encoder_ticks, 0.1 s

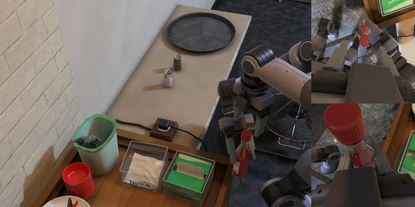R joints 17 35 -13 127 78 -80 -30, 380 -119 240, 21 78 -58, 97 -25 1, 46. L joints 122 -15 -98 61 -55 92 -92, 381 -118 391, 0 1 -100, 23 -97 -1, 65. Torso joints 201. Camera 869 479 1194, -25 -67 -69, -92 40 -5
2240,2449,1896,3494,2939,1138,1707,46,3442,1875,936,2746,1423,3093,1001,65,201

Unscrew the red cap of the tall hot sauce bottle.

2241,2449,1897,3495,2941,1138,1708,36,3402,1876,955,2774,1376,3082,1033,65,201
